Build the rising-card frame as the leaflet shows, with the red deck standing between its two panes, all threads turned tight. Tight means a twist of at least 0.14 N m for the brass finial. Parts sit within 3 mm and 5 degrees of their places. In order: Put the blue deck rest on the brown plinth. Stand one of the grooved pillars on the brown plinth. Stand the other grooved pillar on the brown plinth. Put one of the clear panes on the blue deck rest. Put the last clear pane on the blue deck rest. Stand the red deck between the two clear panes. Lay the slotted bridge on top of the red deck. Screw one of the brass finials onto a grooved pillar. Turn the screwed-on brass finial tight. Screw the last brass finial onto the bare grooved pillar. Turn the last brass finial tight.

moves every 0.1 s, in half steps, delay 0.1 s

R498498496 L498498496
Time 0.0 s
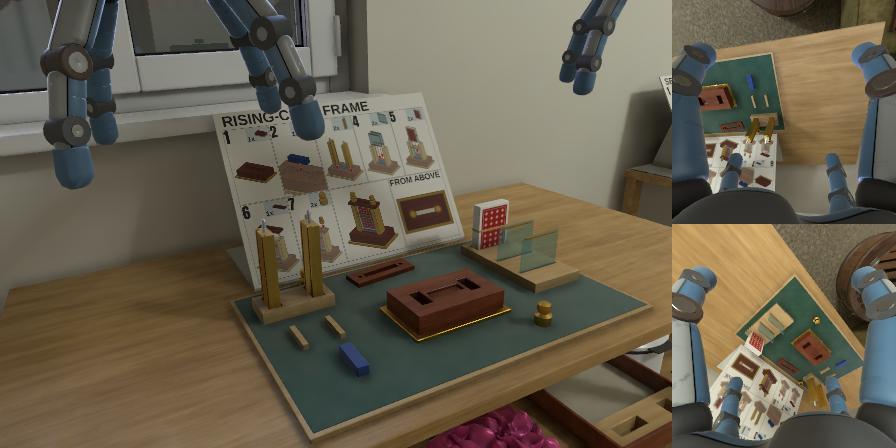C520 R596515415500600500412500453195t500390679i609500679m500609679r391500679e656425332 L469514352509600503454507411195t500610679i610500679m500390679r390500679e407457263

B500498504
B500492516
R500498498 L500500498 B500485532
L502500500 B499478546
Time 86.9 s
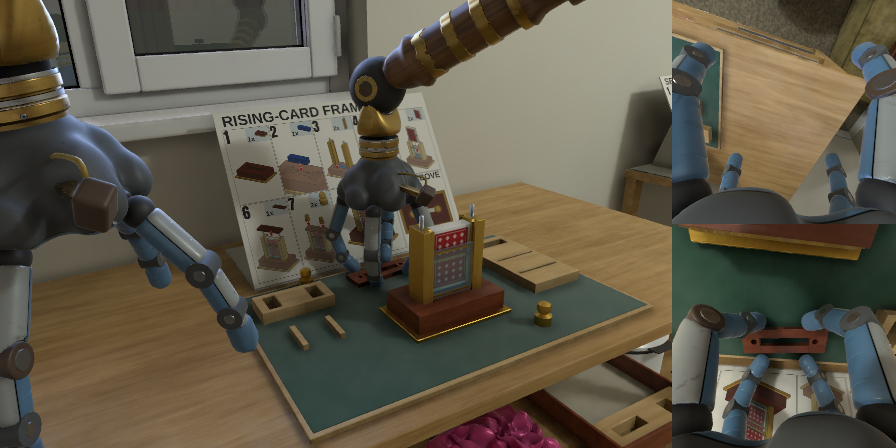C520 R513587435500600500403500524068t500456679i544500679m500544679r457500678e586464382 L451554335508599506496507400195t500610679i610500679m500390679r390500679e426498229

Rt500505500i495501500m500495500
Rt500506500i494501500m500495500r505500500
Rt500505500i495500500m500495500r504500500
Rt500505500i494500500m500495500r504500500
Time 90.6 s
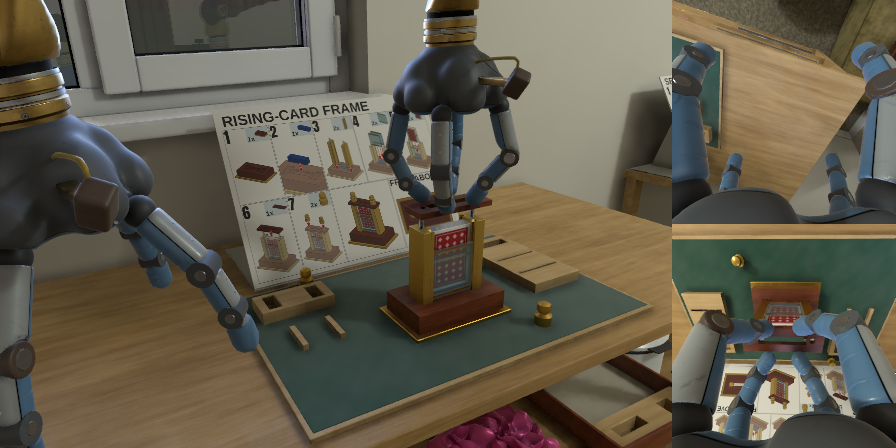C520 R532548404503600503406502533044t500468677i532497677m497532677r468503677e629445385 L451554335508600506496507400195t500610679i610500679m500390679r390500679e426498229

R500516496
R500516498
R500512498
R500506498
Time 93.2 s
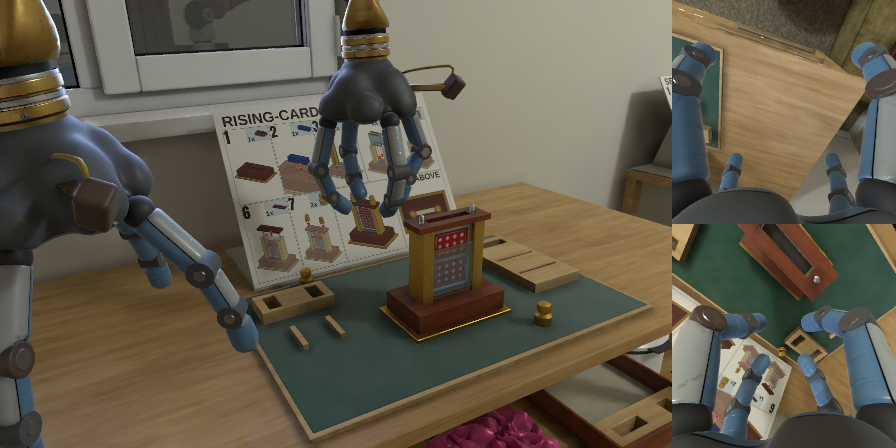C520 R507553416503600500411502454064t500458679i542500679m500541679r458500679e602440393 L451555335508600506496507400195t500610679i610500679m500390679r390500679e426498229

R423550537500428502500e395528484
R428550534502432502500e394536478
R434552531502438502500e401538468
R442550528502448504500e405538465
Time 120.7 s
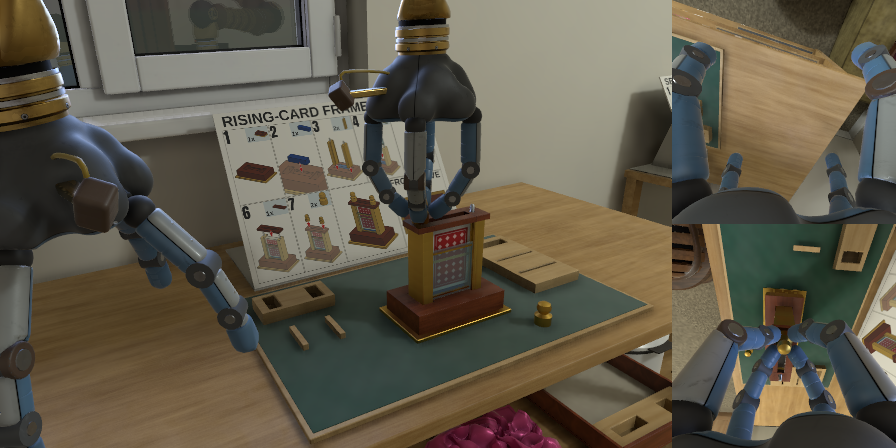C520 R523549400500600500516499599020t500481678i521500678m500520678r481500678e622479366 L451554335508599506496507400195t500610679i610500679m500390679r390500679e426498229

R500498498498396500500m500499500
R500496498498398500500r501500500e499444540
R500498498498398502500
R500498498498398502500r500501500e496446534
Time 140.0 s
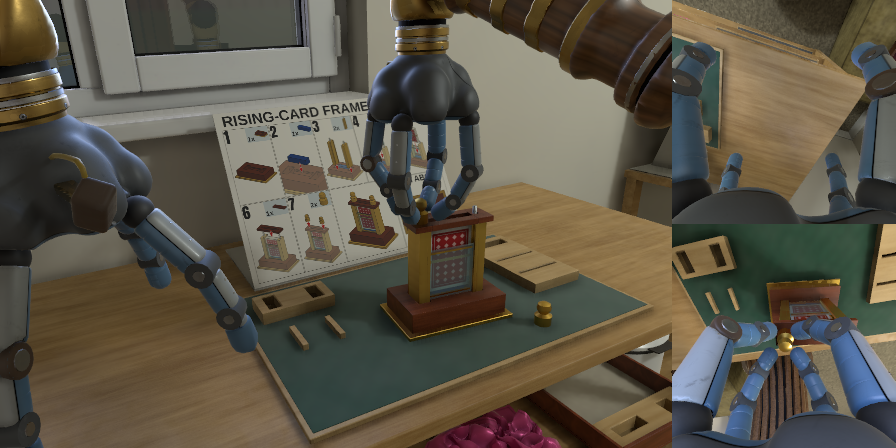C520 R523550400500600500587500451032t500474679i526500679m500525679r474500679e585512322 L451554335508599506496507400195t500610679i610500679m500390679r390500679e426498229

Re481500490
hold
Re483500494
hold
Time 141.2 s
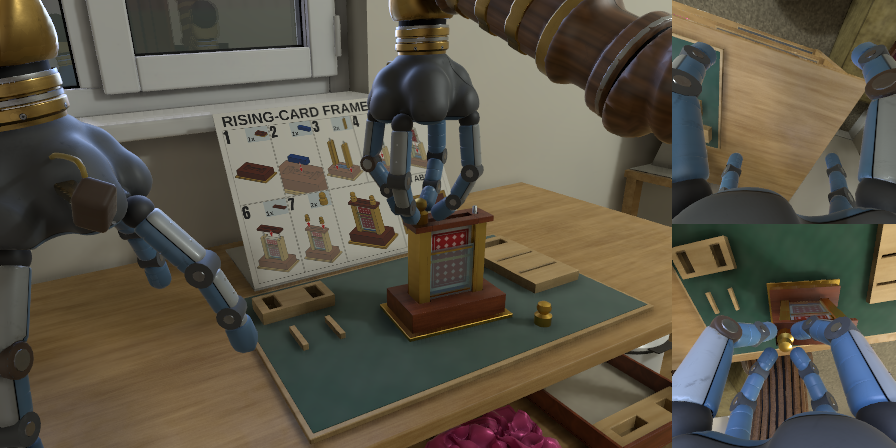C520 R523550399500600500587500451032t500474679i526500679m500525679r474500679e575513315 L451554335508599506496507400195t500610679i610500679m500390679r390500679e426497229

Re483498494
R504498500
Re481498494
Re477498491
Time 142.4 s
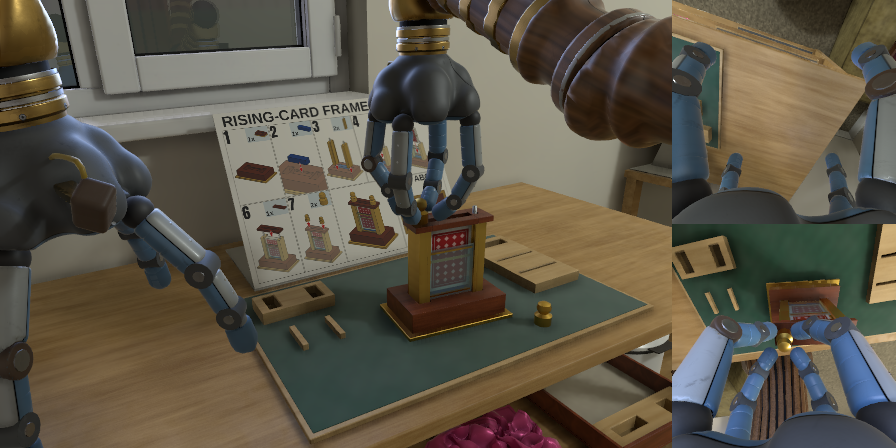C520 R523550399500600500587500451032t500474679i526500679m500525679r474500679e564512309 L451554335508599506496507400195t500610679i610500679m500390679r390500679e426498229

Re473494491
Re473492491
Re471492491
Re469490490
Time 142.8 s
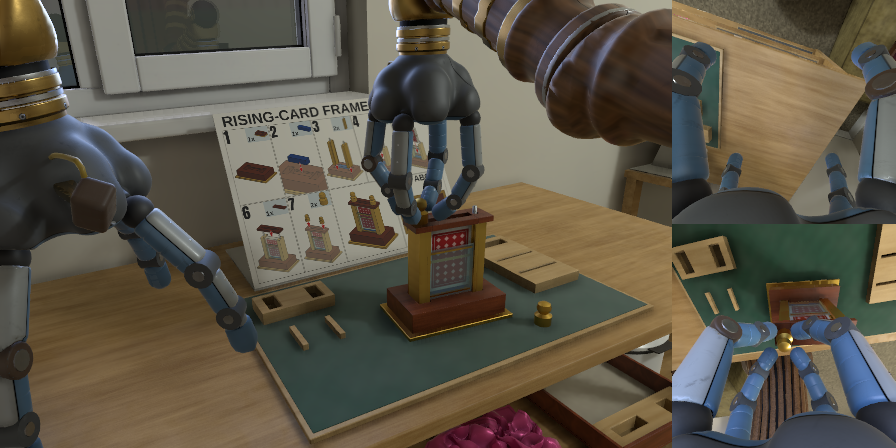C520 R523550399500600500587500451032t500474679i526500679m500525679r474500679e559511307 L451554335508599506496507400195t500610679i610500679m500390679r390500679e426498229

Re467490490
Re465488490
Re465488490
R502494500e467488492
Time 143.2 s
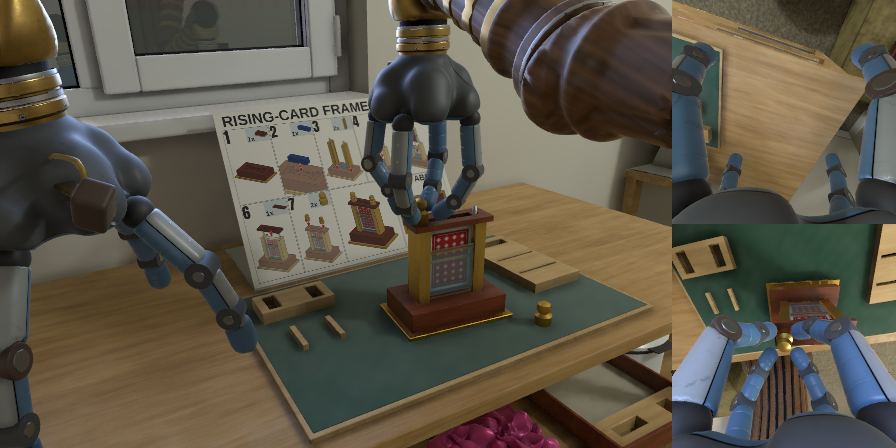C520 R523550399500600500587500451032t500474679i526500679m500525679r474500679e553509304 L451555335508599506496507400195t500610679i610500679m500390679r390500679e426498229

R502482500e476490499
R502466498e481490506
R502444500e461480508
R504432500500494500500e430464500
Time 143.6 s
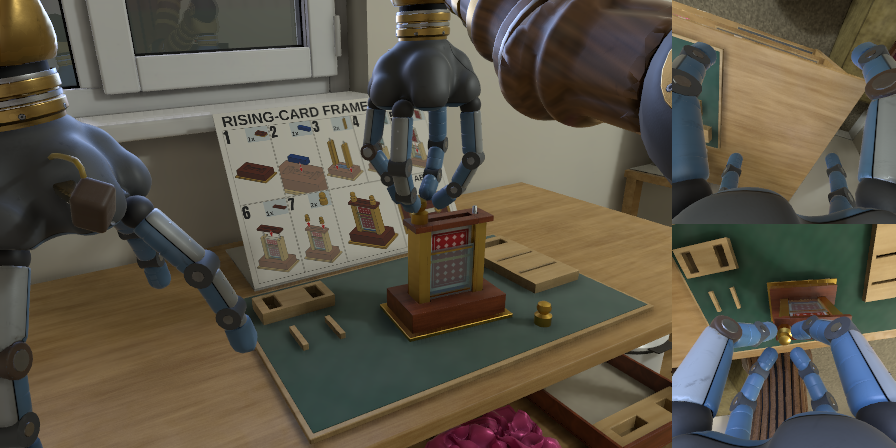C520 R523545399500600500587500451032t500474679i526500679m500525679r474500679e548507303 L451554335508599506496507400195t500610679i610500679m500390679r390500679e426498229

R510440497500482498500e418456495
R521462494500466498500e440466493
R535492494500444498500e482490496
R545514493500426498500e516510498
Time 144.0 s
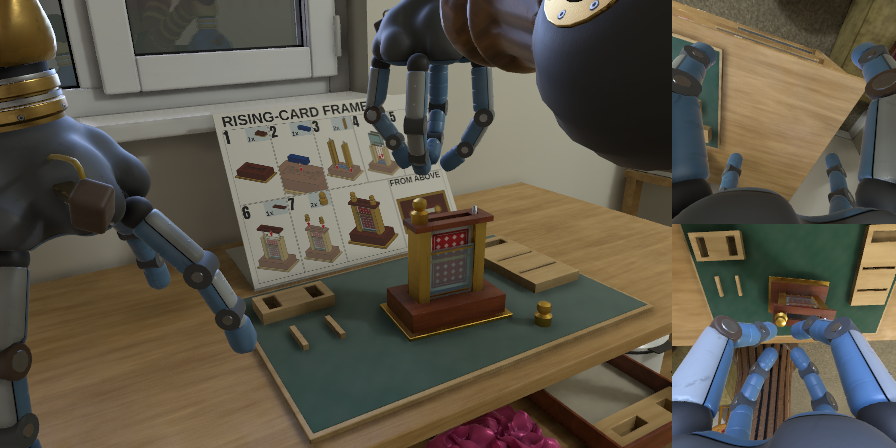C520 R526534399499600500595501469032t500474679i526500679m500525679r474500679e534500302 L451555335508599506496507400195t500610679i610500679m500390679r390500679e426498229

R551524494500416498500e534520498
R551528494500414498500e542524499
R549530494498414500500e544524499
R549530492498414500500e548524500
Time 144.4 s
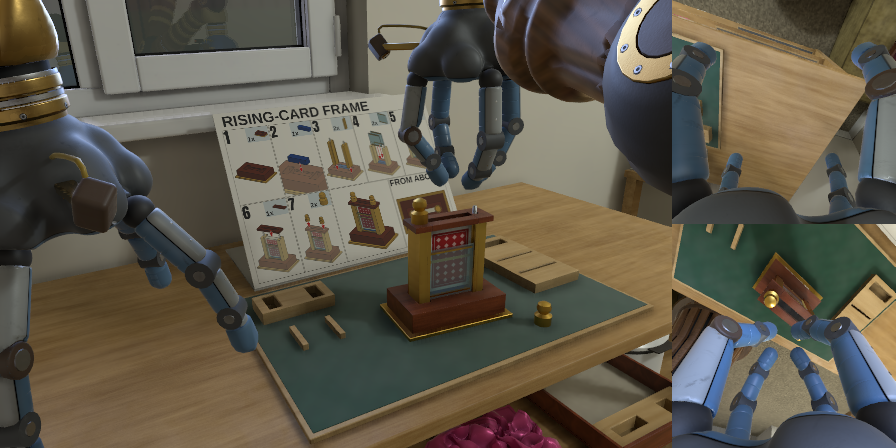C520 R536540398500600500595500532032t500474679i526500679m500525679r474500679e542505300 L451554335508599506496507400195t500610679i610500679m500390679r390500679e426498229

R549528492500414500500e553524496
R549528494500414500500e557524496
R549528494500414500500e564524499
R551530494500414500500e572526500
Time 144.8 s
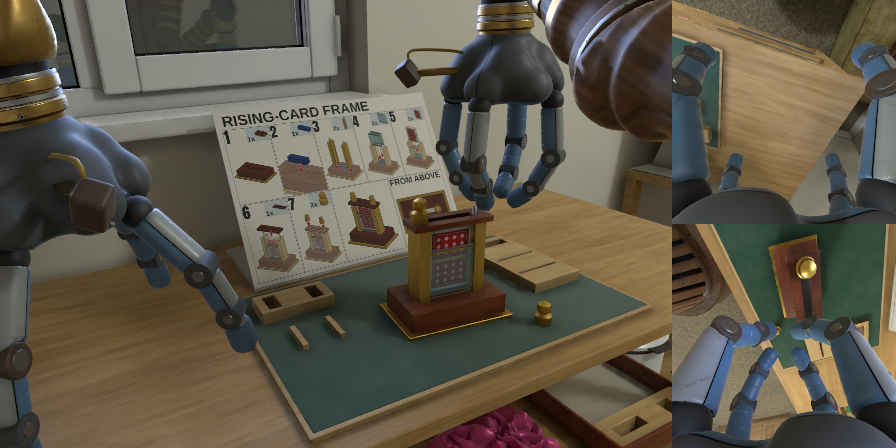C520 R547546397500600500555499584032t500474679i526500679m500525679r474500679e554510299 L451554335508599506496507400195t500610679i610500679m500390679r390500679e426498229

R551530492500414500500
R549530492498416500500
R547530491498418500500
R543536493500426502500
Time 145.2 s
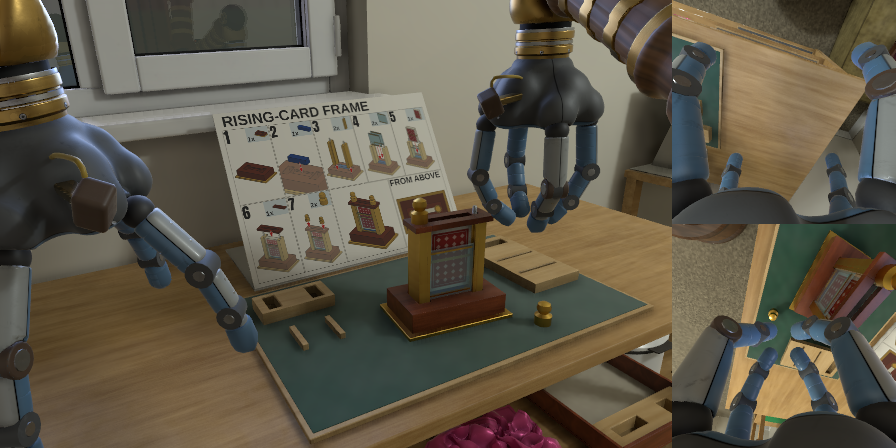C520 R557553395501600500492500600032t500474679i526500679m500525679r474500679e573516298 L451554335508599507496507400195t500610679i610500679m500390679r390500679e426498229

R533548494500444502500
R521560496500466500500
R510570497500484500500
R502566498
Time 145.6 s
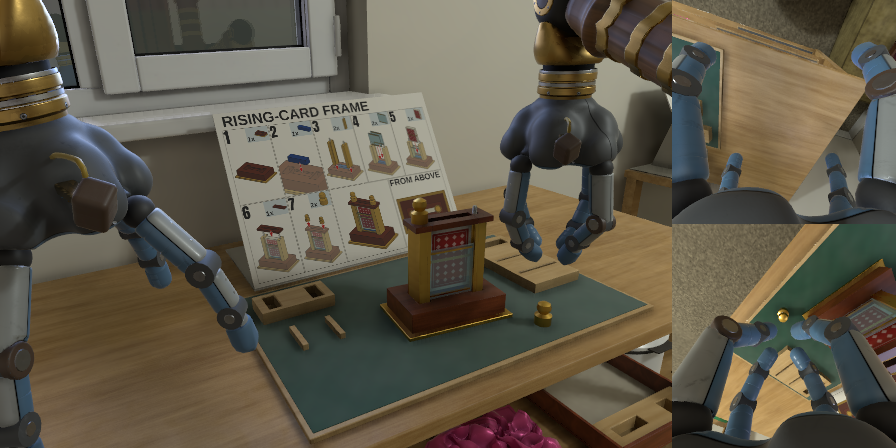C520 R563565394501600500457500590032t500474679i526500679m500525679r474500679e587518296 L451554335508599506496507400195t500610679i610500679m500390679r390500679e426498229

R500546498
R500524498
R502510498
hold
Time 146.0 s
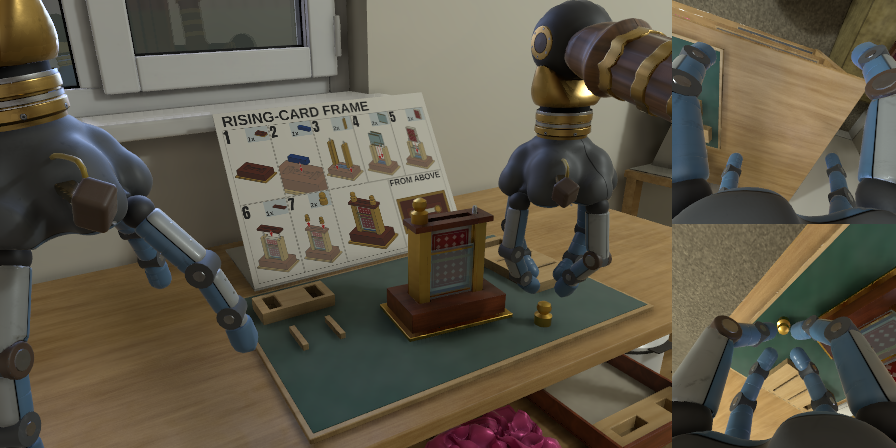C520 R563574394501600500456500590032t500474679i526500679m500525679r474500679e592518295 L451554335508599506496507400195t500610679i610500679m500390679r390500679e426498229

hold
R500504498
R500514498
R502528498
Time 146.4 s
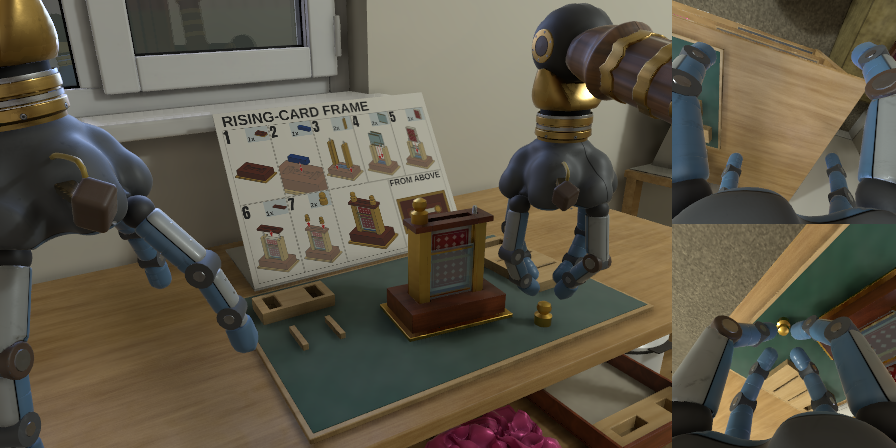C520 R563575394500600500456500590032t500474679i526500679m500525679r474500679e593518295 L451554335508599506496507400195t500610679i610500679m500390679r390500679e426498229

R502538498500502502500
R502538496
R502532496
R500520498
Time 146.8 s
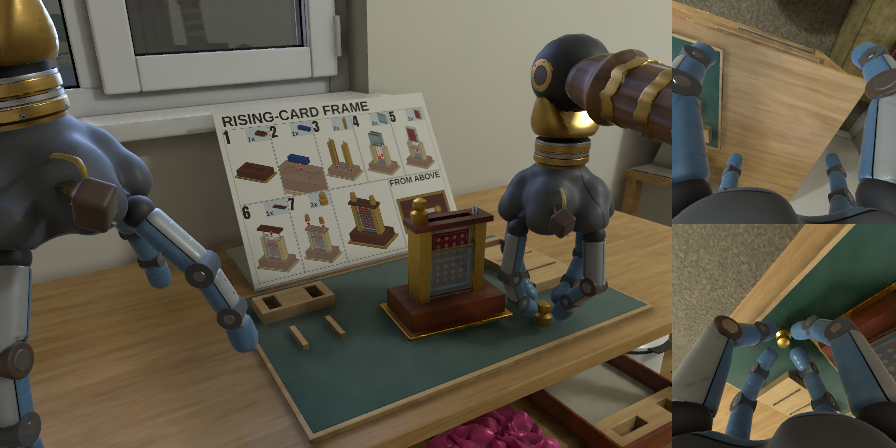C520 R564583394500600500457500590032t500474679i526500679m500525679r474500679e595518295 L451554335508599506496507400195t500610679i610500679m500390679r390500679e426498229

R500508498
R502502498
R502500498
hold
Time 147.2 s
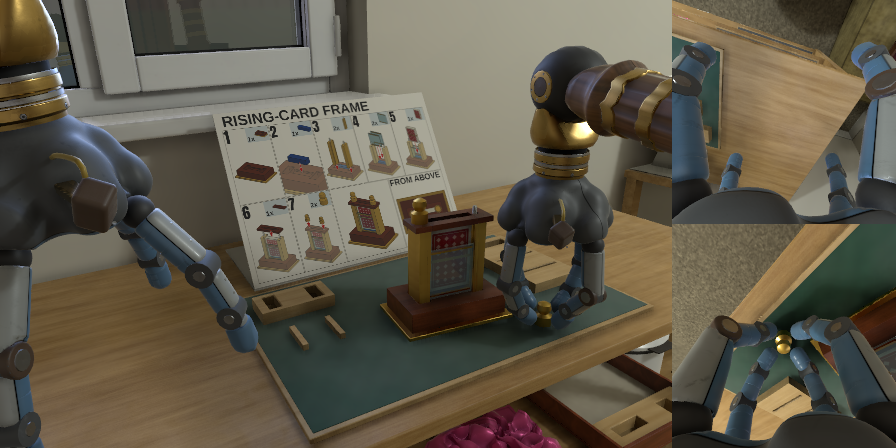C520 R564585394500600500457500590032t500474679i526500679m500525679r474500679e595518295 L451554335508599506496507400195t500610679i610500679m500390679r390500679e426498229

hold
Rt500503500i498500500m500497500r502500500
Rt500505500i496500500m500495500r505500500
Rt500505500i496500500m500495500
Rt500505500i495500500m500495500r505500500
Rt500505500i495500500m500495500r505500500
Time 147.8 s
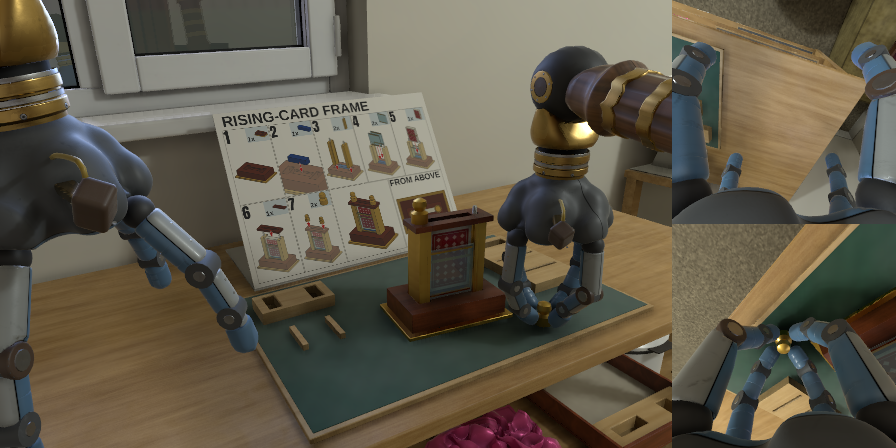C520 R564585394500600500457500590022t500479679i522500679m500521679r478500679e595518295 L451554335508599506496507400195t500610679i610500679m500390679r390500679e426498229

Rt500505500i495500500m500495500r505500500
Rt500500499i495500500m500494500r505500500
Ri495500500m500499500r501500500
Rt500503499i498500499m500497498r503500499
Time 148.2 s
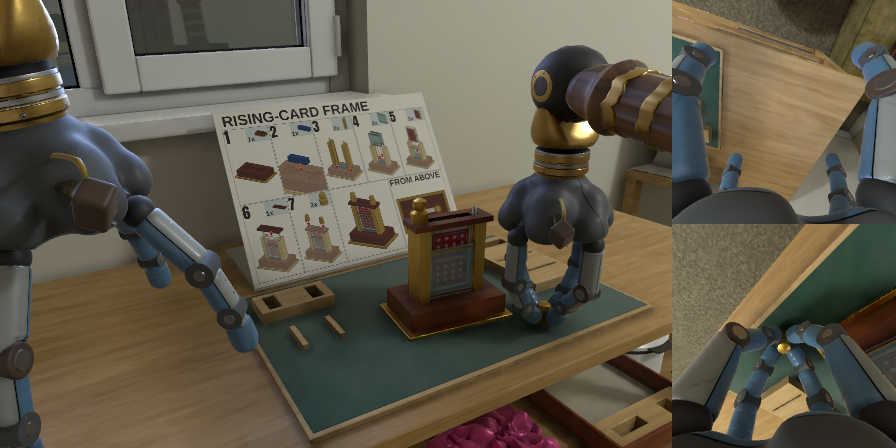C520 R564585394500600500457500590016t500482679i517500680m500517680r482500680e595518295 L451554335508599506496507400195t500610679i610500679m500390679r390500679e426498229

Rt500506498i494500496m500492495r507500496
Rt500507498i493500495m500490495r509500495
Rm500491496
Rt500506497i493500496m500491495r509500495
Rt500507496i491500495m500490494r510500495
Rt500506497i493500496m500491495r508500496
hold
Re486500498
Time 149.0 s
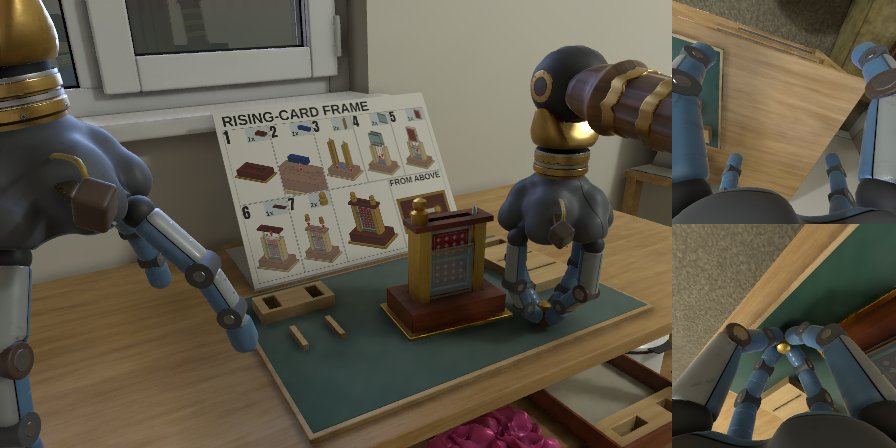C520 R564585394500600500457500590012t500484679i516500678m500516679r484500679e595518295 L451554335508599506496507400195t500610679i610500679m500390679r390500679e426498229

hold
Rt500507496i492500496m500490495r509500495
Ri493500497m500491496r508500496
hold
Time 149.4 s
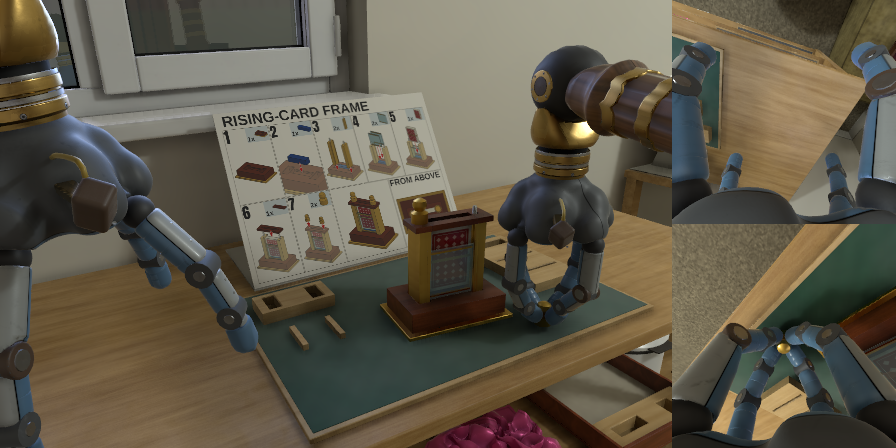C520 R564585394500600500457500590012t500484679i516500678m500516679r484500679e594518294 L451554335508599506496507400195t500610679i610500679m500390679r390500679e426498229

Ri493500496m500490495
Rm500491495
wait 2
Ri494500497e488498499
hold
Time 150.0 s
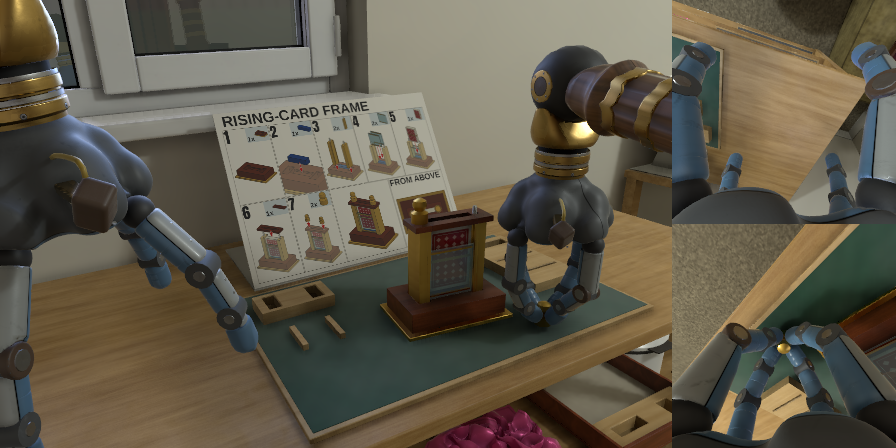C520 R564585394500600500457500590012t500484678i516500678m500516679r484500679e594518294 L451554335508599506496507400195t500610679i610500679m500390679r390500679e426498229

hold
hold
Rt500508496i492500496m500489495r509500496
Ri494500497m500491496r507500497
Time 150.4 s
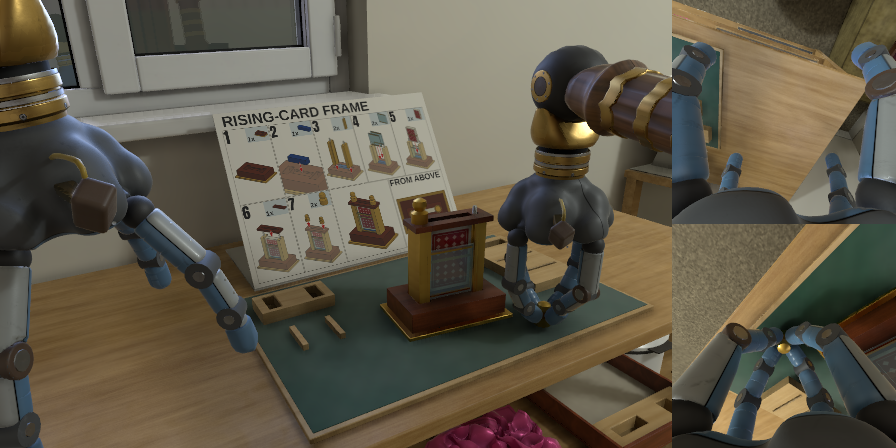C520 R564585394500600500457500590012t500484678i516500678m501516679r484500679e593518294 L451554335508599506496507400195t500610679i610500679m500390679r390500679e426497229

Rt500507496
Rt500508495i492500496m500490494r508500495
Rt500509495i491500496m499488494r510500495
Rt500508496i493500497m499490495r508500496
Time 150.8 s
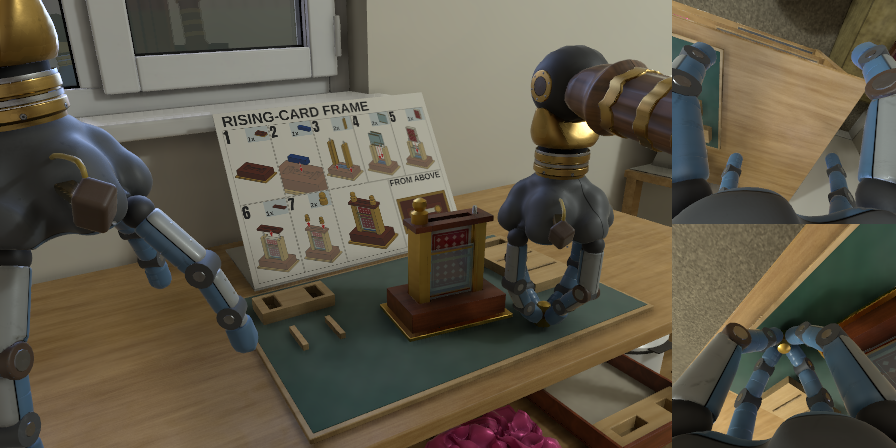C520 R564585394500600500457500590012t500484678i516500678m501516679r484500679e593518294 L451554335508599506496507400195t500610679i610500679m500390679r390500679e426497229

hold
Ri492501495m500489494r509500495
Rt500509495i491501495m500488494r510500495e488500501
Rt500510495m500487493r511500494
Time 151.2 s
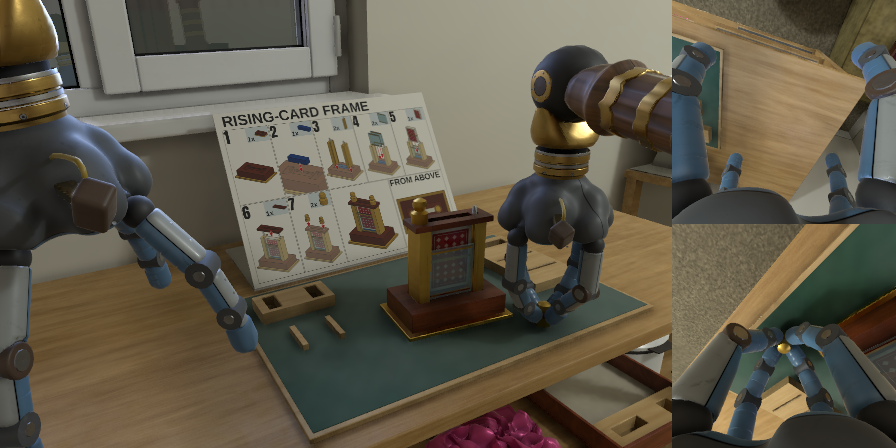C520 R563585394500600500457500590012t500484678i516500678m500516679r484500679e593518294 L451554335508599506496507400195t500610679i610500679m500390679r390500679e426497229

Ri491500495m500488493
hold
hold
hold
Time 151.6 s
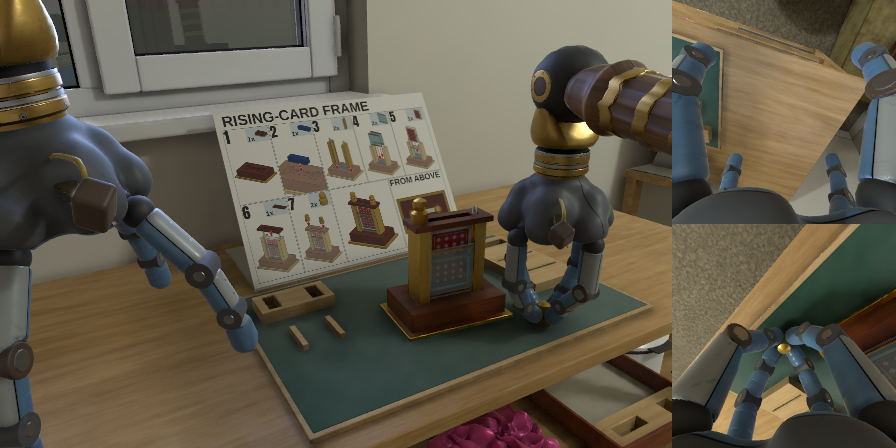C520 R564585394500600500457500590012t500485678i516500678m501516679r484500679e592518294 L451554335508599506496507400195t500610679i610500679m500390679r390500679e426498229

hold
hold
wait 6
Re490500501
Rt501510494i491501496m499488494r510500495
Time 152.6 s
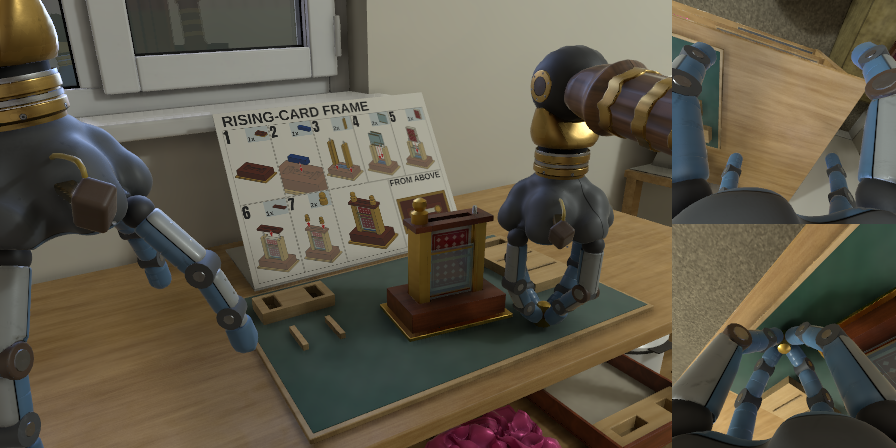C520 R564585394500600500457500590012t500485678i516500678m501516679r484500679e592518294 L451554335508599506496507400195t500610679i610500679m500390679r390500679e426498229

hold
hold
hold
hold
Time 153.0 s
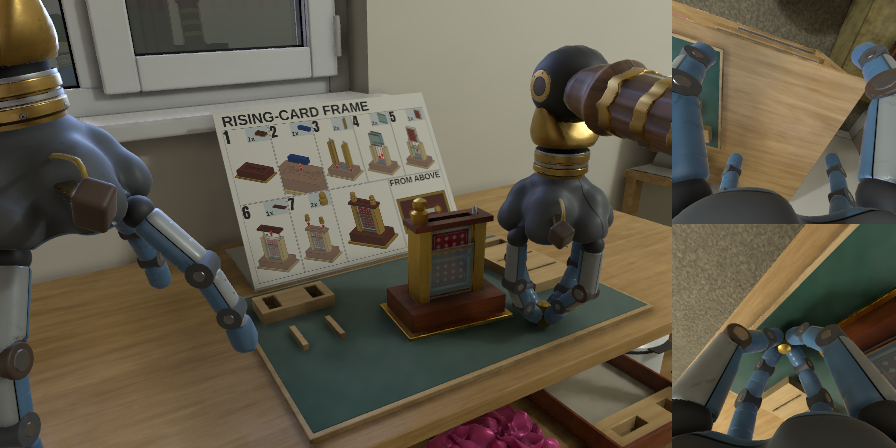C520 R564585394500600500457500590011t500485678i516501679m500516679r484501679e592518294 L451554335508599506496507400195t500610679i610500679m500390679r390500679e426498229

hold
hold
hold
Re492500501
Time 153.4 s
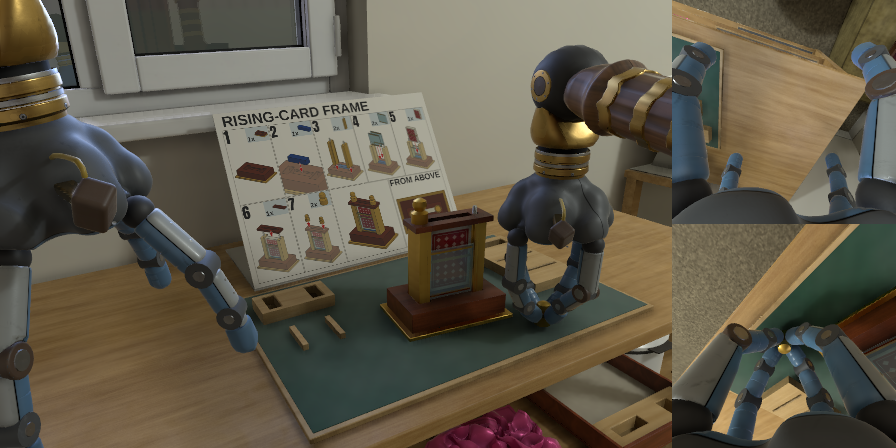C520 R564585394500600500457500590011t500485678i516501679m500516679r484501679e591518294 L451554335508599506496507400195t500610679i610500679m500390679r390500679e426498229

hold
hold
hold
hold
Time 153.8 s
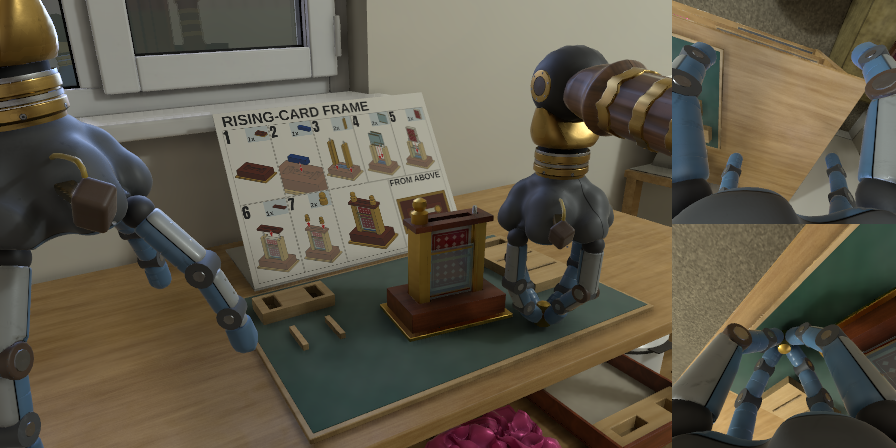C520 R564585394500600500457500590011t500485678i516501679m500516679r484500679e591518293 L451554335508599506496507400195t500610679i610500679m500390679r390500679e426498229

hold
R500496500
R500486500
R502470498t500506497i494499497m500490495r506501497
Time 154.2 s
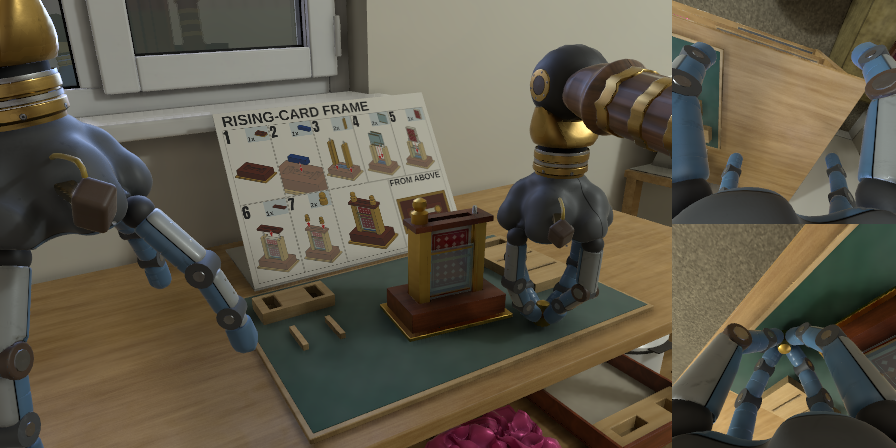C520 R563585394500600500457500590012t500485678i516501679m500517679r484501679e590518293 L451554335508599506496507400195t500610679i610500679m500390679r390500679e426498229

R502448498
R500432498m500489494r507501496
R500426498t500508496i493500496m500487493r508501496
R502424498t500509495i491500495m500486492r509501495
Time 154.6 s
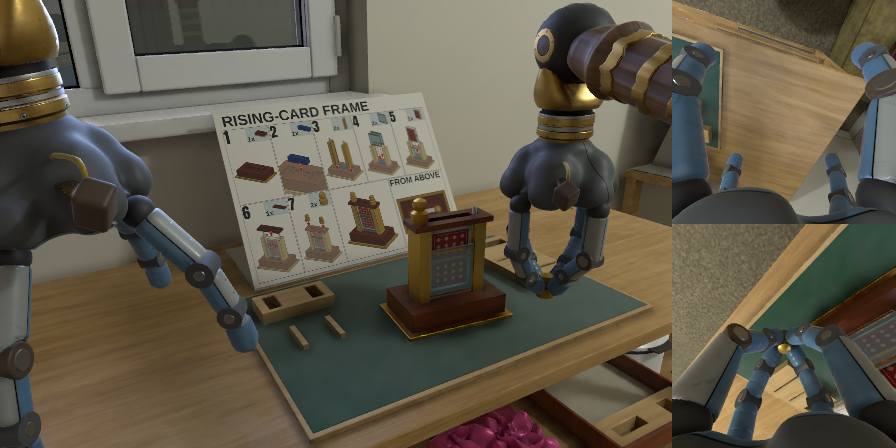C520 R563573394500600500457500590012t500485678i516501679m500517679r484501679e591518294 L451554335508599506496507400195t500610679i610500679m500390679r390500679e426498229

R502424500r510501495e521498531
R502434500m500487493e525498531
R504446498e523498527
R502466496e518498520
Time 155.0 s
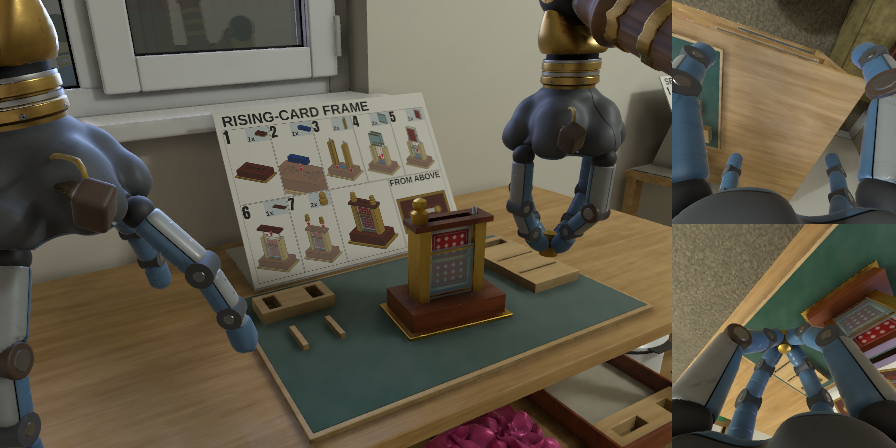C520 R564558394500600501457499590011t500485678i516501679m500516679r484501679e593518298 L451554335508599506496507400195t500610679i610500679m500390679r390500679e426498229

R498480498e516498518
R497480506502498500500e529496526
R500480504e543494527
R504486496498500502500e553492526
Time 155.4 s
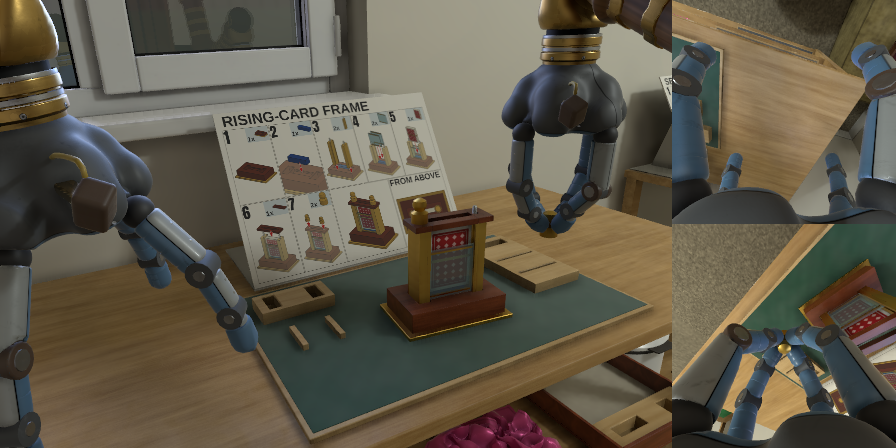C520 R563553395500600501456499590011t500485678i516501679m501516679r484501679e597518301 L451554335508599506496507400195t500610679i610500679m500390679r390500679e426498229

R502484496498500502500e566488536
R502482500e580484543
R504484496e582478544
R501476494498486502500e573474549
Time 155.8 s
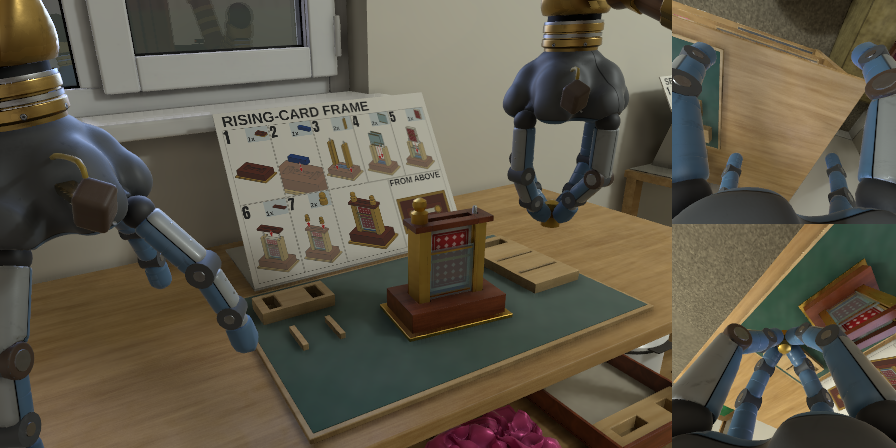C520 R563550395500600501456499590011t500485678i516501679m501516679r484501679e610515308 L451554335508599506496507400195t500610679i610500679m500390679r390500679e426498229

R494464499498468502500e569468562
R485468506500446502500e564464570
R481482510500428502500e555460569
R479492512500418500500
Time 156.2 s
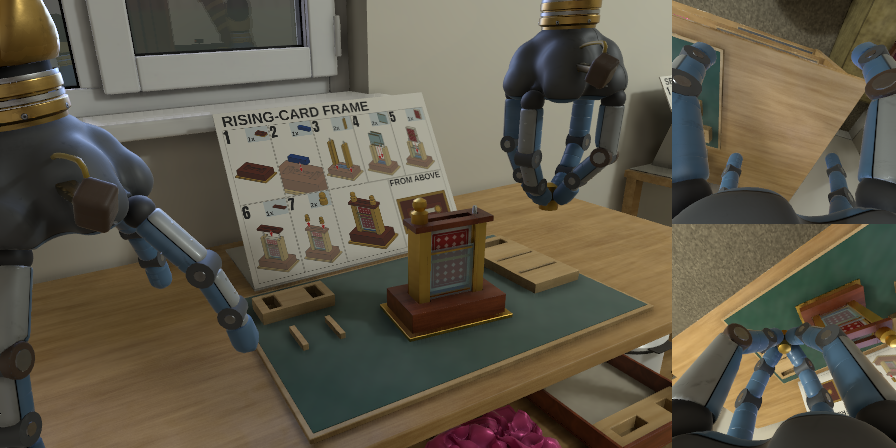C520 R561545396500600500426500567011t500485678i516501679m501516679r484501679e628507323 L451554335508599506496507400195t500610679i610500679m500390679r390500679e426498229

R476494513500414502500
R477494511500412502500
R477494511500414502500
R476494513500414502500
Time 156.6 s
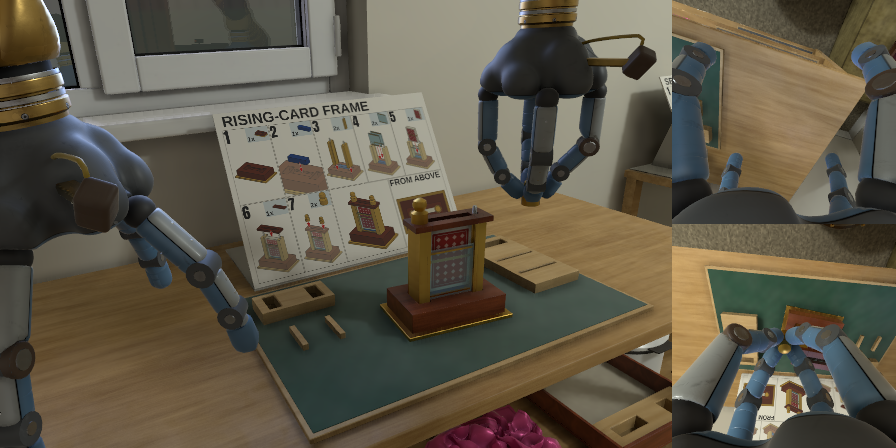C520 R556544399501600500400501508011t500485678i516501679m501516679r484501679e636497337 L451554335508600506496507400195t500610679i610500679m500390679r390500679e426498229

R476492513502414502500
R477492511502414502500
R477494511500414502500
R477494511500414502500
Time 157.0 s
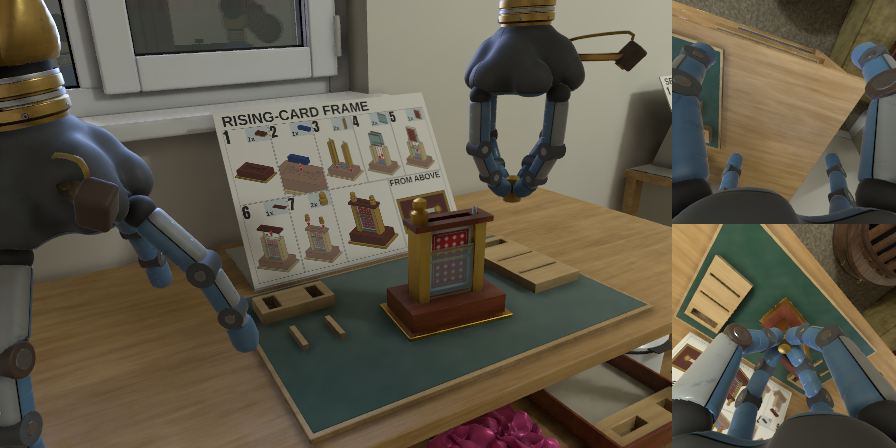C520 R552543401501600500412501453011t500485678i516501679m501516679r484501679e640489347 L451554335508600506496507400195t500610679i610500679m500390679r390500679e426498229

R477494511500414502500
R477494511500414500500
R477494511500416500500
R479494510500418502500
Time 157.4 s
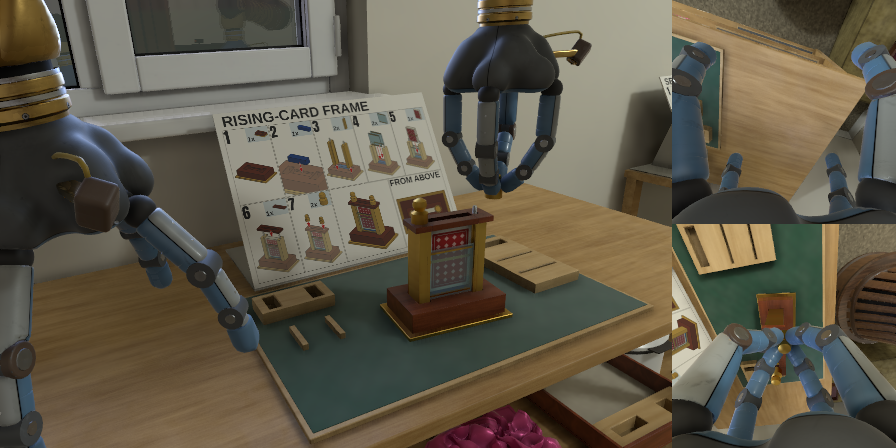C520 R547543404501600500460501408011t500485678i516501679m501516679r484501679e641477359 L451554335508600506496507400195t500610679i610500679m500390679r390500679e426498229

R481496510500424502500t501509495m499486493r509500496
R485502508502442502500
R490508503502462502500
R494508499500482500500
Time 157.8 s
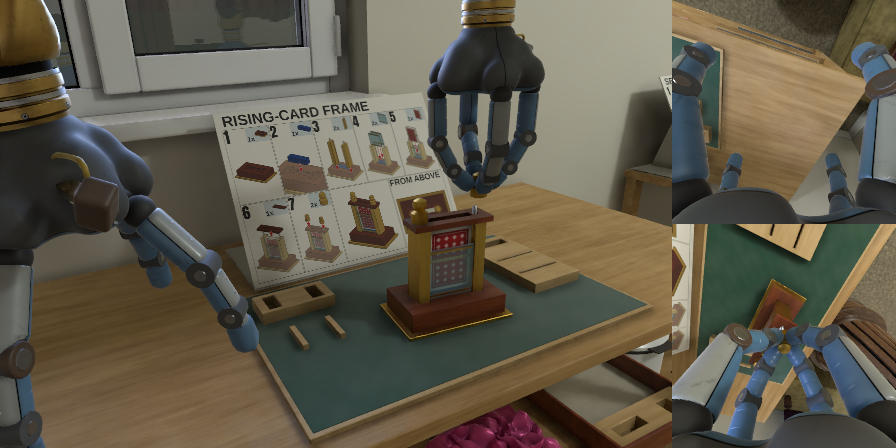C520 R543544407500600500509500400011t500485678i516501679m500516679r484501679e640467368 L451554335508600506496507400195t500610679i610500679m500390679r390500679e426498229

R498506498
R500504498
hold
hold
